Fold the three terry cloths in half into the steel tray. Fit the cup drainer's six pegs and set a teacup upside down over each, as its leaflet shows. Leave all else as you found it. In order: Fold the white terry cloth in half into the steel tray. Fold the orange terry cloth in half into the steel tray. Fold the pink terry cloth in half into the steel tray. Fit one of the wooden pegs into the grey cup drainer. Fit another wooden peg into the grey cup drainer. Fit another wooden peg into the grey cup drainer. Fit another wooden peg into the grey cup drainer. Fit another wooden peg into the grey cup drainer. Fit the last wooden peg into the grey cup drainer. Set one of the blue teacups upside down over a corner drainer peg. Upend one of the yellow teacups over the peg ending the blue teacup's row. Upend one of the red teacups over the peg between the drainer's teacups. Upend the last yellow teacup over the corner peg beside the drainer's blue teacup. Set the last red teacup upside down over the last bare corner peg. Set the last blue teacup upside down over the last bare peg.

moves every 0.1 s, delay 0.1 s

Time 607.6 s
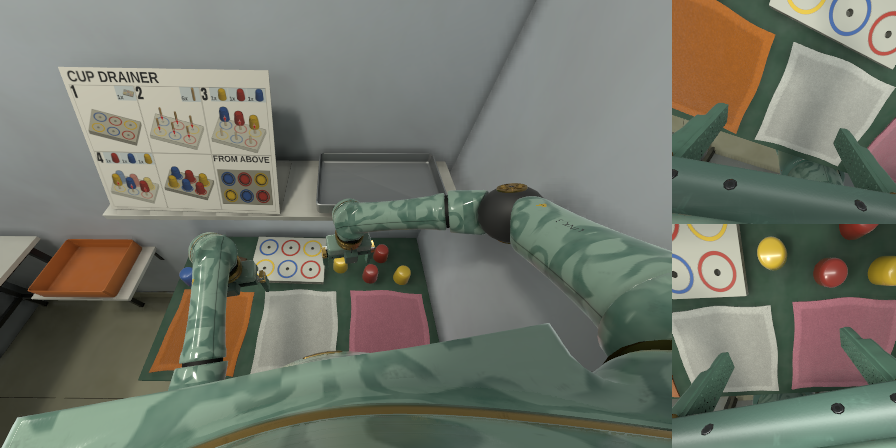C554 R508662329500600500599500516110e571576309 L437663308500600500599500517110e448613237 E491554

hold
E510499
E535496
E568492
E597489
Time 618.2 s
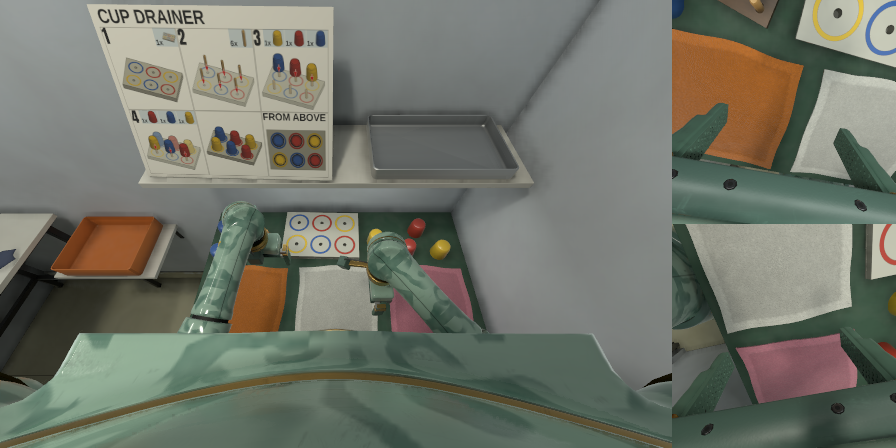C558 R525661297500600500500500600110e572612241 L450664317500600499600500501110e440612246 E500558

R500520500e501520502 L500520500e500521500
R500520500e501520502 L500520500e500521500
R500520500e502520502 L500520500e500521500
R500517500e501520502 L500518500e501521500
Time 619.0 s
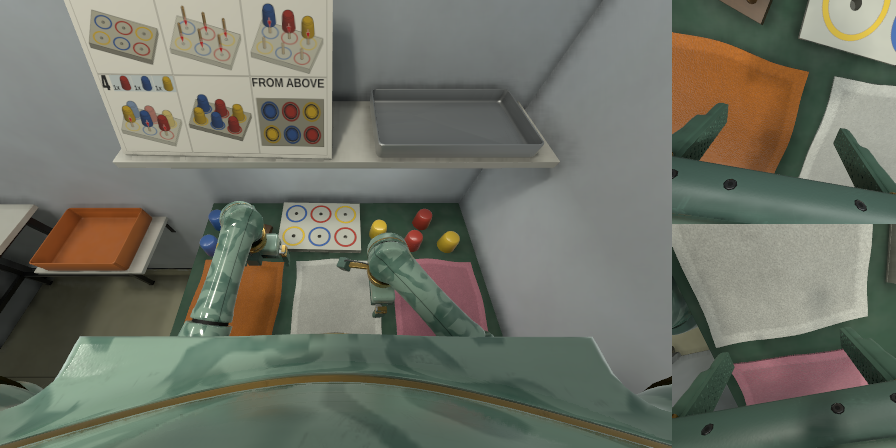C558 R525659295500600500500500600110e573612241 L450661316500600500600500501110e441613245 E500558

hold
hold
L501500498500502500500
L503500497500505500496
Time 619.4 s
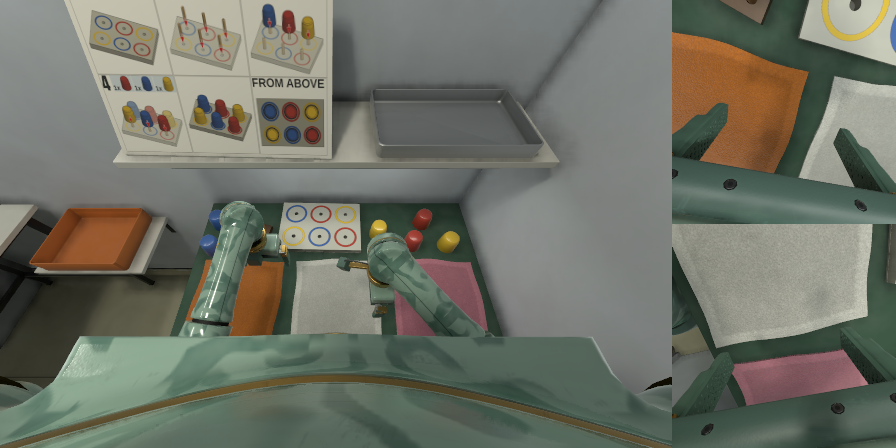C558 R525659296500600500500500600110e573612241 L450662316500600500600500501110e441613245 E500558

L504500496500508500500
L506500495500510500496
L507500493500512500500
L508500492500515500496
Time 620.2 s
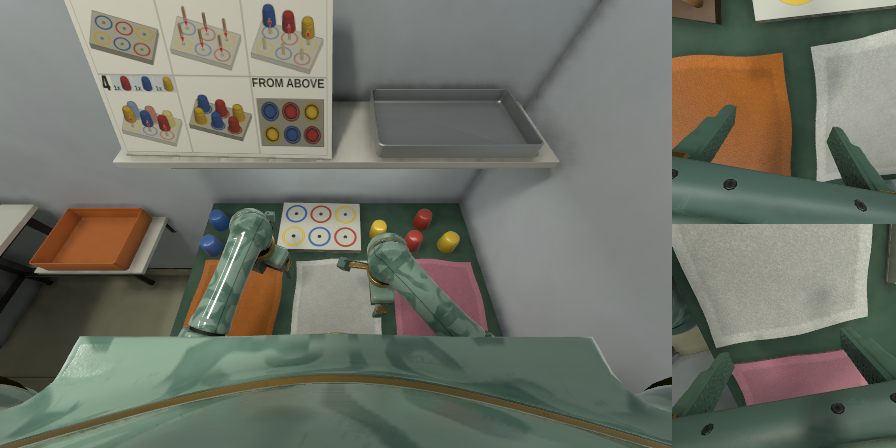C558 R525659296500600500500500600110e573612241 L456662311500600500593500464095e438613242 E500558

L509500492500515500500
L509500492500516500496
L509500492500516499500
L509500492500516499496
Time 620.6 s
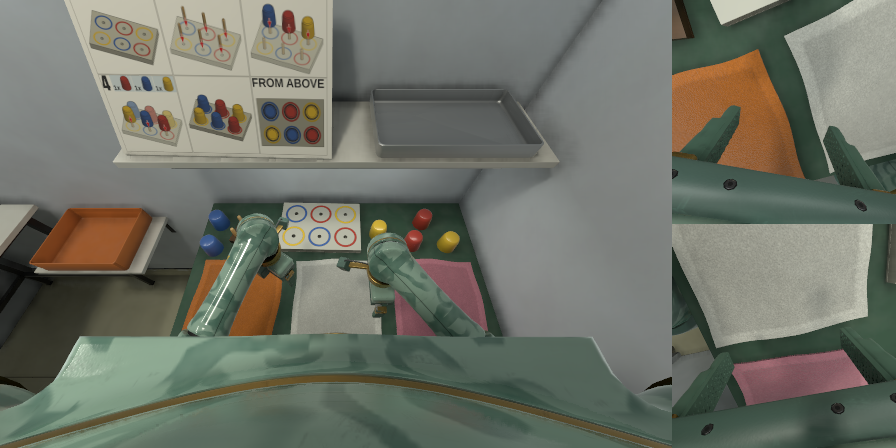C558 R525659296500600500500500600110e573612241 L460662307499600500582500443087e436613240 E500558

L509499492500516500500
L509499492500516500497
L510500492500516500500
L510500492500515500496
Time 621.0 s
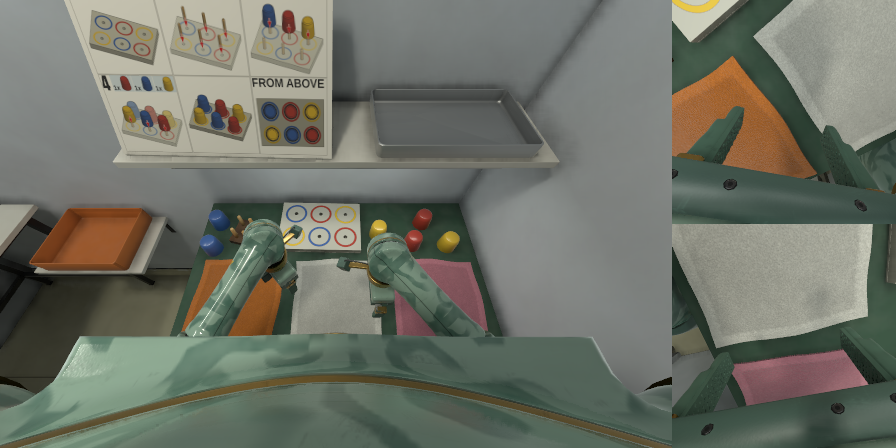C558 R525659296500600500500500600110e573612241 L464662304500600500566500425080e433613239 E500558

L509500492500515500500
L508500492500516500496
L509499493500516500500
L509499493500516500496
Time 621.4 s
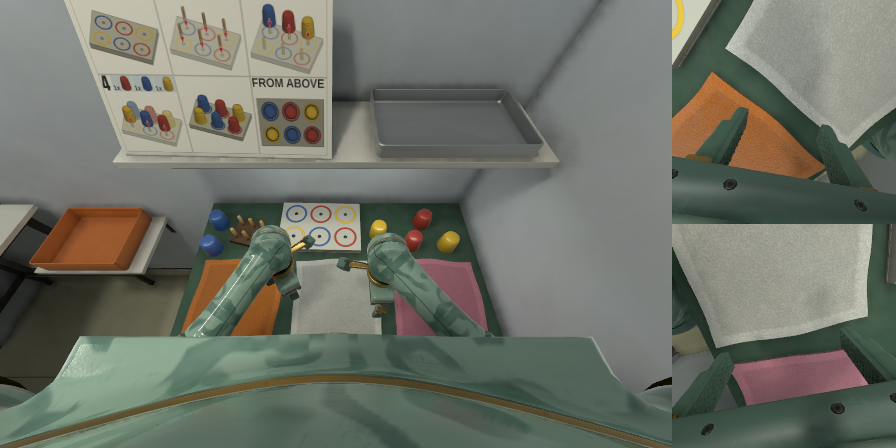C558 R525659296500600500500500600110e573612241 L468662300500600500546500411072e431613239 E500558

L509500492500516500500
L509500492499515500496
L510499492499515500500
L509499492500515500500
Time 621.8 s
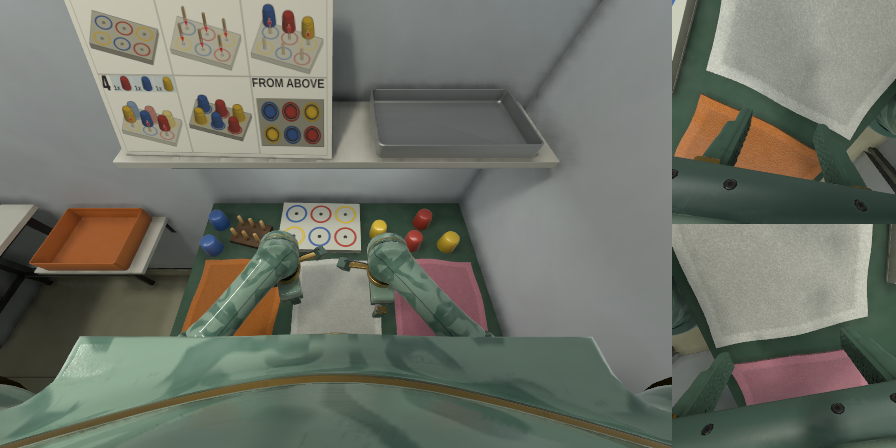C558 R525659296500600500500500600110e573612241 L472662297500600500524500403064e430612240 E500558

L508500493500514500500
L506500495500512499496
L504500496500508499500
L503500497500505500500
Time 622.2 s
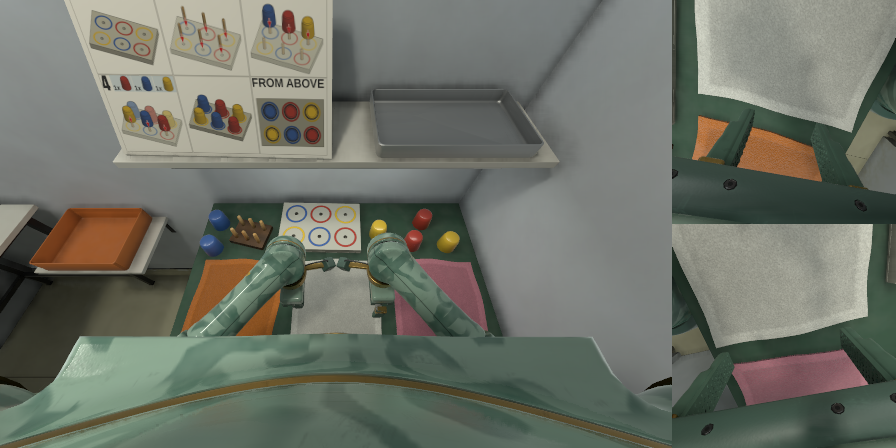C558 R525659296500600500500500600110e573612241 L475662295500600500504500400060e428612241 E500558

L502500498500503500500
hold
hold
R501504500500500500494 L500503500
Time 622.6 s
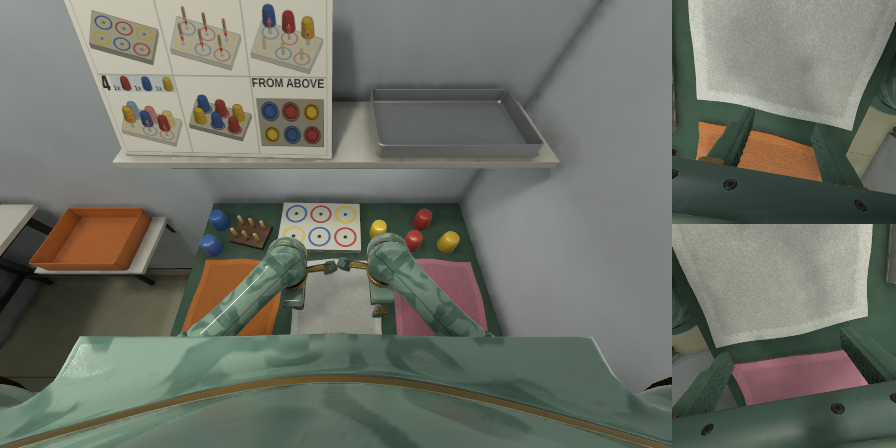C558 R525659296500600500500500600110e573612241 L476662294500600500500500400060e428612241 E500558

R501509500500499500482 L500507500
R501514500 L500512501
R500519500500499500482 L499516502
R500523501 L499520501500499500500
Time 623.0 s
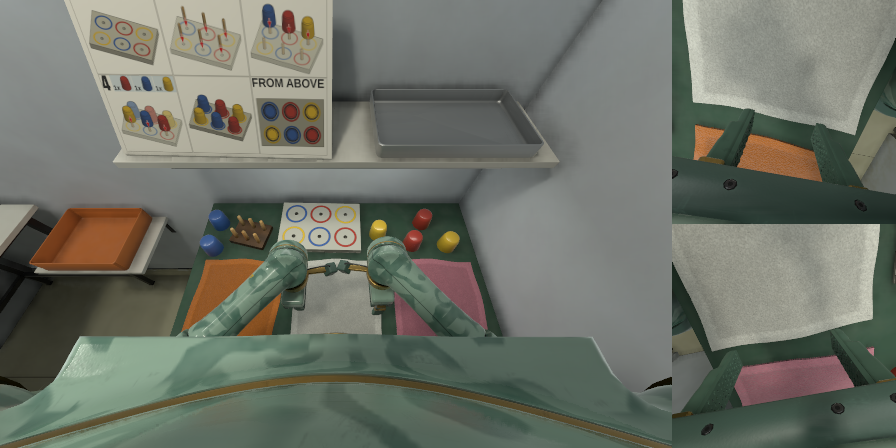C558 R525664296500600500499500600078e574612242 L476666294500600500501500400060e427612242 E500558

R501526501500499501486 L499523501
R502526500500499501500 L499523501501499500500
R501524500 L499521501
R500520500 L500518500
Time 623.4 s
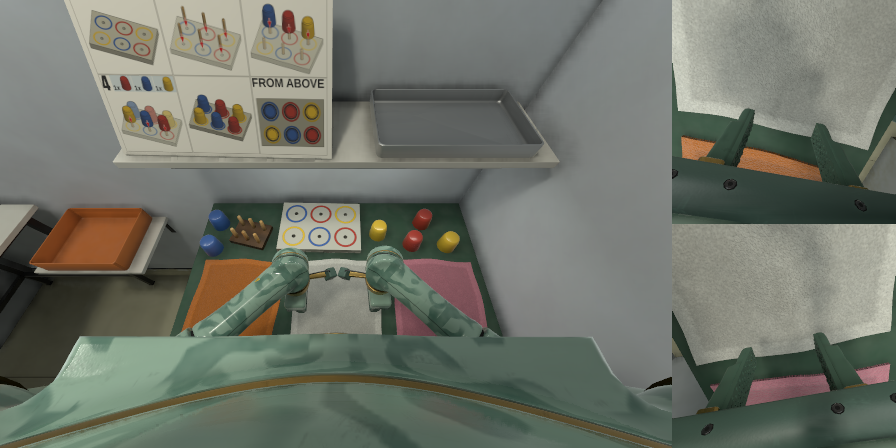C558 R526675296500600500497500600060e576612244 L476676295500600500502500400060e427612243 E500558

R500517500 L500516500
R500513500500499500500 L500513500
R500510500 L500509500
R500507500 L500506500
